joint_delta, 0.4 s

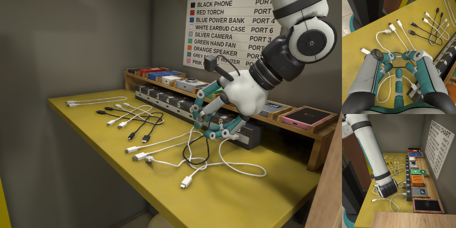R joints 45 74 77 17 67 -60, 414 -260 104, -22 60 -77, 97 12 -19, 33, tips 0 -24 147, 23 -8 147, 15 20 147, -14 19 147, -23 -7 147. Torso joints 964. Base. Camera 28 -582 300, 62 71 -34, 77 -64 5

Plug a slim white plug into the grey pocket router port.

R472513467398534431499t500500500i500500500m500500500r500500500l500500500 B500500500
